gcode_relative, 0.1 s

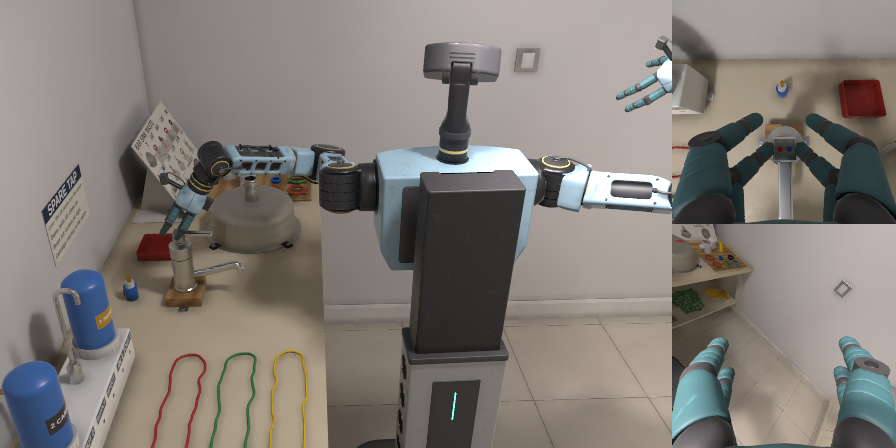R 265 -501 1352, 79 29 -53, 55 -72 42, 112, tips 19 -66 131, 19 66 131, -19 66 131, -19 -66 131. L 219 642 1028, 3 55 -84, 100 -5 0, 43, tips 19 30 131, 19 -30 131, -19 -18 131, -19 19 132. Base. Camera -1166 326 1808, 87 -6 -49, -7 -100 0

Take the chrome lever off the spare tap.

T2 G91 G1 X0.0 Y0.1 Z8.4 A0.0 B0.0 C0.0 S43.9
